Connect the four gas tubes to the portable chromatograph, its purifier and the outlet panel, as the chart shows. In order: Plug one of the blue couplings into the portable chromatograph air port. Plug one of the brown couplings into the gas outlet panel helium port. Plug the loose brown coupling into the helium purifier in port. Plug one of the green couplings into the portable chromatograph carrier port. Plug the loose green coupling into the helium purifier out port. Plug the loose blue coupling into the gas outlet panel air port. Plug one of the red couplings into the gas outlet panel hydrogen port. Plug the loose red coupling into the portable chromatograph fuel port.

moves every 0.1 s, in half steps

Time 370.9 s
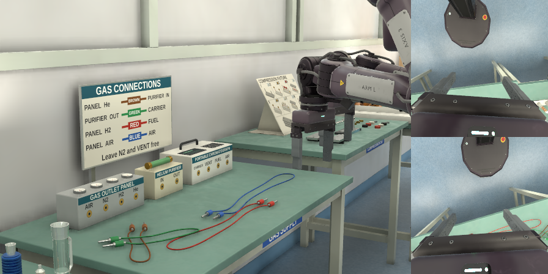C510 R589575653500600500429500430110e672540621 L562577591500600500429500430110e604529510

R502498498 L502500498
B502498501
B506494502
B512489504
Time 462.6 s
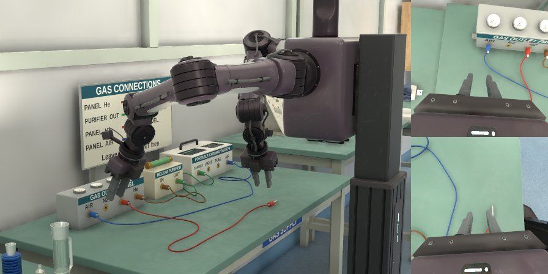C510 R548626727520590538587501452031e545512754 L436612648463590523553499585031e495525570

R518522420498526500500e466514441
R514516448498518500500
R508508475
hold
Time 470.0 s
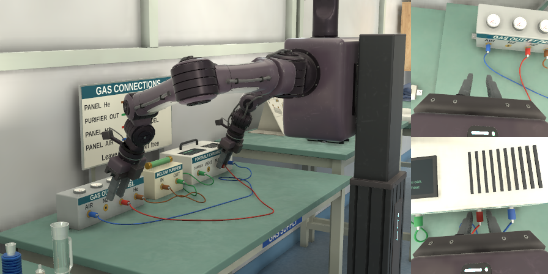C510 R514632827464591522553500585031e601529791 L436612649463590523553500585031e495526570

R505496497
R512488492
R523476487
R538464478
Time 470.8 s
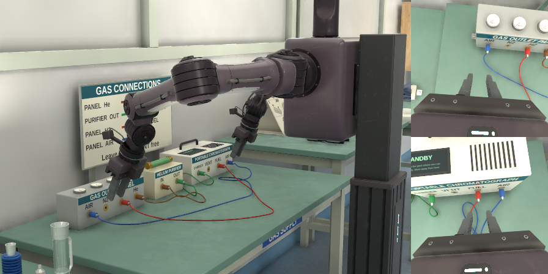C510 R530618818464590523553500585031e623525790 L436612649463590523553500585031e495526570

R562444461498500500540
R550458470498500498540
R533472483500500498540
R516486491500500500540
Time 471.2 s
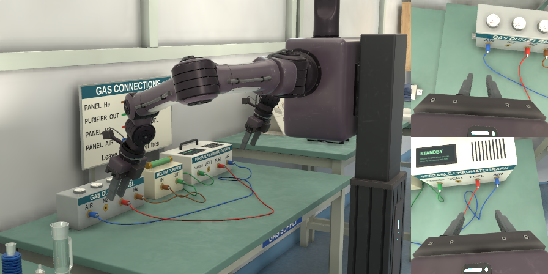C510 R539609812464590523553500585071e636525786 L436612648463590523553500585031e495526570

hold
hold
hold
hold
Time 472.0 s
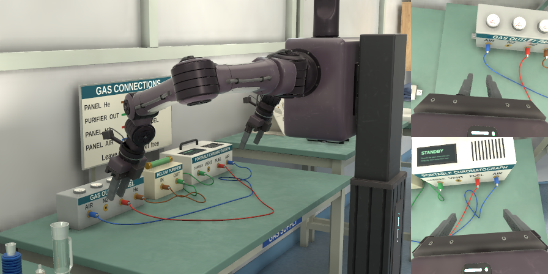C510 R541608811464591523553500585110e637525786 L436612649463590523553500585031e495526570

hold
R500498498
hold
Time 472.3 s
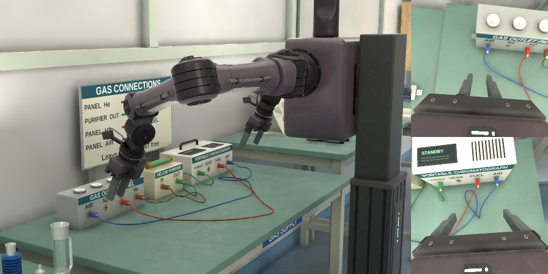C510 R540608811464591523553500585110e637525786 L436612649463590523553500585031e495526570

hold
hold
hold
hold
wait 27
done
